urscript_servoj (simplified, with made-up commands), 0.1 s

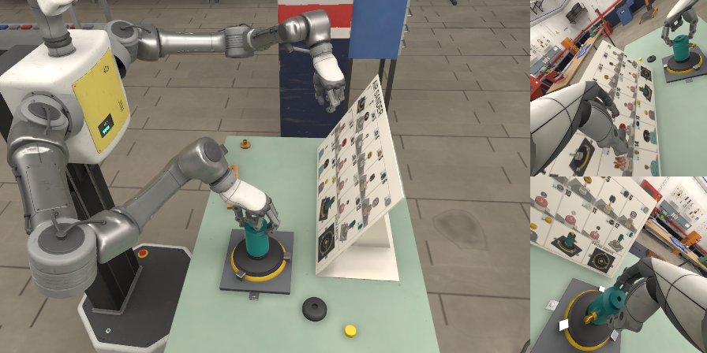R joints 60 71 -71 135 40 -81 95, 578 -247 148, 0 1 -100, 98 -19 0, 51, tips 13 16 134, 26 83 135, 7 83 135, -11 47 60. L joints 65 43 -37 92 79 -79 -5, 731 138 254, 0 0 -100, -54 84 0, 15, tips 16 -29 122, 18 -72 124, 7 -47 80, -11 -44 71. Torso joints 780. Base. Camera 729 -917 910, -13 74 -66, 99 14 -4
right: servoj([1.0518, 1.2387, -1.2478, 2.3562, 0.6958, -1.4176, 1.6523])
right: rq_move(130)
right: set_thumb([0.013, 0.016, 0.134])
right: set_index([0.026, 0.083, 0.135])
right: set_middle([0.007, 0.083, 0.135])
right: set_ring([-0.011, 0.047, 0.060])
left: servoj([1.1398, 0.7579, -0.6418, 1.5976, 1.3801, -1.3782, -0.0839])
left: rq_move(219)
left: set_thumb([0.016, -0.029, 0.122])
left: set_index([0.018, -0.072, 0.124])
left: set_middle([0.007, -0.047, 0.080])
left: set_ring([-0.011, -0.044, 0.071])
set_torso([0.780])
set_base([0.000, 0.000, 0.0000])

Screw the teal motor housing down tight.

right: servoj([1.0722, 1.1698, -1.2474, 2.3440, 0.7129, -1.5979, 1.8132])
right: rq_move(167)
right: set_thumb([0.014, 0.035, 0.131])
right: set_index([0.025, 0.075, 0.134])
right: set_middle([0.007, 0.075, 0.133])
right: set_ring([-0.011, 0.046, 0.060])
left: servoj([1.1400, 0.7573, -0.6419, 1.5962, 1.3804, -1.3779, -0.0848])
left: rq_move(220)
set_base([0.000, 0.000, 0.0001])
